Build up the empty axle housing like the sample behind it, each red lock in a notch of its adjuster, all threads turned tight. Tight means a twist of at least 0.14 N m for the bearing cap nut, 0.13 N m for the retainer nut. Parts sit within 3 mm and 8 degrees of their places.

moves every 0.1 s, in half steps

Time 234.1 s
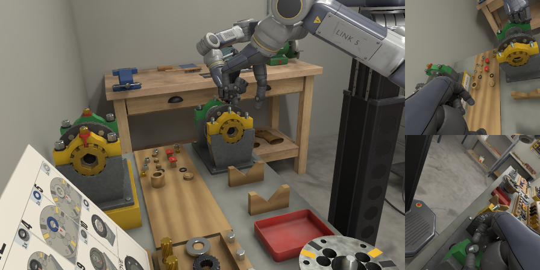C523 R521589530500600499549499413009t518530607i518563609m507544565r490543557l478541552e547533616 L522555425500600500573499431028t515483624i515424625m506456574r490460566l479461560e600539375

R503502500500500500500
hold
hold
Rt500502499i501496498
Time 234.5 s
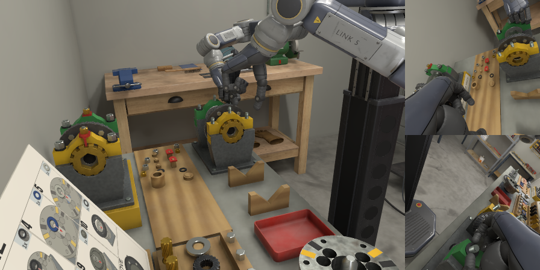C523 R522590530500600499549499413009t518530607i518563609m507544565r490543557l478541552e547533616 L522555425500600500573499431028t515483624i515424625m506456574r490460566l479461560e600539375

Rt500501499i500498499
Rt500499500i500501500
Rt500497500i500502500
Rt500496500i500504500
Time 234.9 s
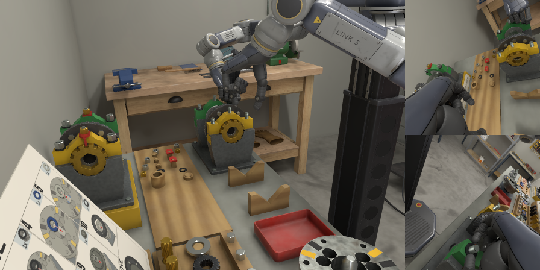C523 R522590530500600499549499413012t518528607i518565609m507544565r490543557l478541552e547533616 L522555425500600500573500431028t515483624i515424625m506456574r490460566l479461560e600539375

Rt499495500i499507499m500499504r500500502l500500502
Ri499505499m500500506l500500503
Rm500500506r500497504l500499503
Rm500500505r500499503l500500502
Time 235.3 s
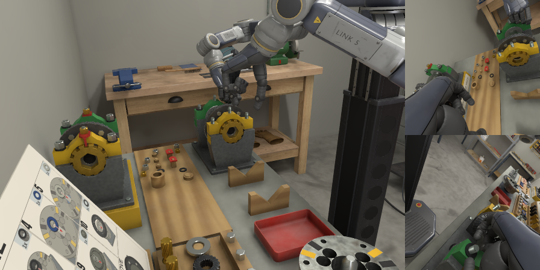C523 R522590530500600499549499413018t517523607i517570608m507544571r490541561l478540555e547533616 L522555425500600500573500431028t515483624i515424625m506456574r490460566l479461560e600539375

Rl500500502
Rm500500502r500500502
Rr500500502l500500502
Rr500500502
R502496501t500498500i500502500r500500502l501500501
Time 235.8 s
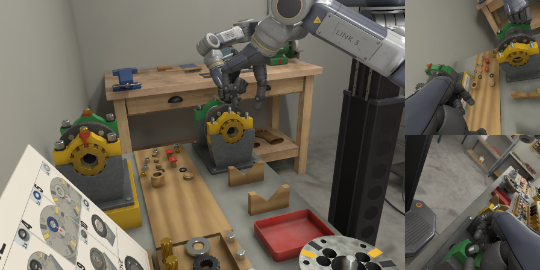C523 R522590530500600499549499413019t517523607i517570608m506544574r490541564l478540558e547533616 L522555425500600500573500431028t515483624i515424625m506456574r490460566l479461560e600539375

R502478501
R503456500500502500500t500499500l501499501e501474506
R500436497500516500500r500499501e506462505
R495426493500530500500e514458509
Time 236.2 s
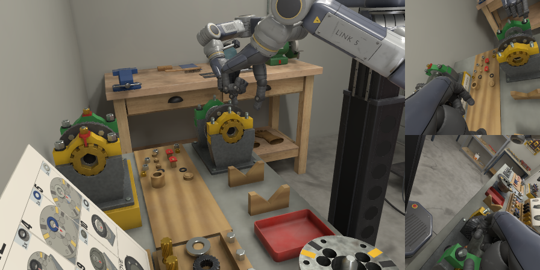C523 R521581530500600499544499410021t517522607i517572608m506544574r490541565l479539559e548528617 L522555425501600500573499431028t515483624i515424625m506456574r490460566l479461560e600539375

R481428482500536500500e503456503
R467440468500538500500e484460492
R452466455500538500500e466464482
R442496444500538500500e452476473
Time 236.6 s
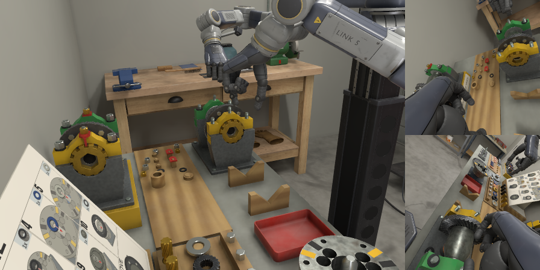C523 R512569522500600499514499401021t517522607i517572608m506544574r490540566l479539559e545519615 L522555425500600500573500431028t515483624i515424625m506456574r490460566l479461560e600539375

R441516443500538500500e449478468
R444530446499538502500e450484464
R446538450499538502500e453484463
R449544452499538502500e452480458
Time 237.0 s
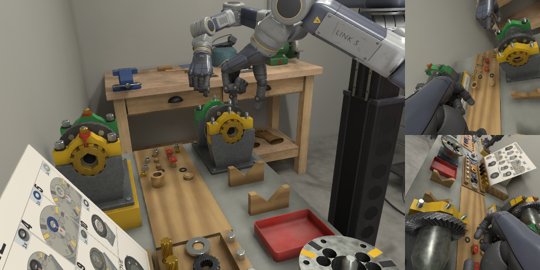C523 R499576510500600499485499401021t517522607i517572608m506544574r490540566l479539559e534515607 L522555425500600500573499431028t515483624i515424625m506456574r490460566l479461560e599539375

R449548452499538502500
R449550452500538503500
R450552454500538503500e449494445
R452552455500538503500e451514444
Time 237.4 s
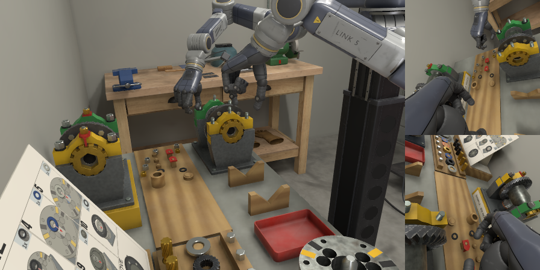C523 R488587499500600499458499409021t517522607i517572608m506544574r490540566l479539559e523511596 L522555425500600500573499431028t515483624i515424625m506456574r490460566l479461560e600539375

R452554455499538502500
R452556455499538502500
R453556456502540501500
R453556456502540501500
